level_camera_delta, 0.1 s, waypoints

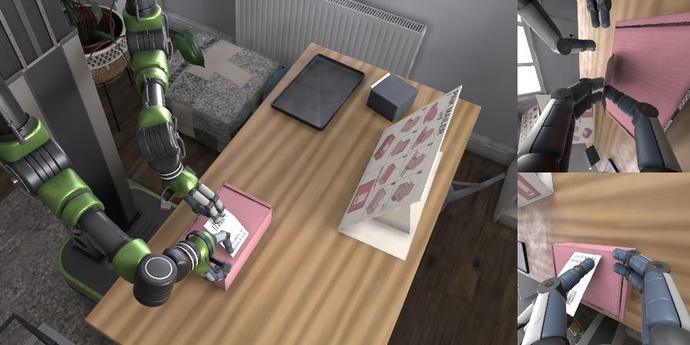R -47 968 472, 43 85 29, -33 45 -83, 25, tips 0 -22 145, 12 20 147, -12 20 147. L -73 946 574, 71 58 -40, -51 81 29, 0, tips 0 7 144, 12 -6 146, -12 -6 146. Base. Camera 1900, 3 80 60, 100 -3 0

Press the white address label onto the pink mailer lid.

R511502532500500501501t500501500i500500500m500500500 L486524508501500500500t500493498i500509495m500511495 B500500500
